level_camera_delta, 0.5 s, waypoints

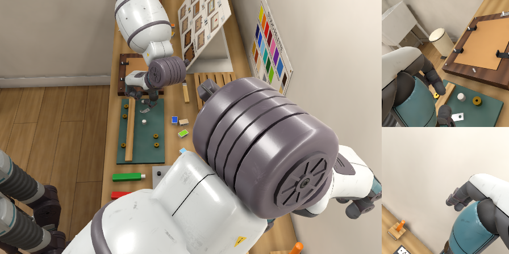R 164 448 232, 0 100 0, 94 0 34, 119, tips 21 -14 152, 30 130 154, 6 130 155. L -133 940 900, -4 100 2, 83 5 -55, 10, tips 24 -37 133, 26 -80 136, 9 -54 93. Base. Camera 988, 3 76 64, 100 -4 0

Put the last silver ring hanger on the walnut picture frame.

R500500500500500500500 L501515483501516500501t500500500i500500500m500500500 B500500500
